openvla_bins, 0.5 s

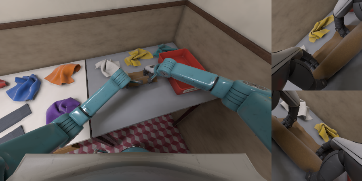R 79 -77 690, -7 54 84, -39 -79 48, 41, tips 15 19 124, 21 76 125, 4 76 125. L -58 -41 665, 6 51 86, 20 84 -51, 31, tips 16 -25 124, 21 -70 126, 4 -72 125. Base. Head 0 57. Camera 555, 0 -54 -84

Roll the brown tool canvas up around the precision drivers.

128 125 124 128 128 128 88 128 130 128 128 126 128 128 127 129 128 125 124 128 128 128 60 128 127 128 128 128 128 128 128 128 128 128 128 128 128
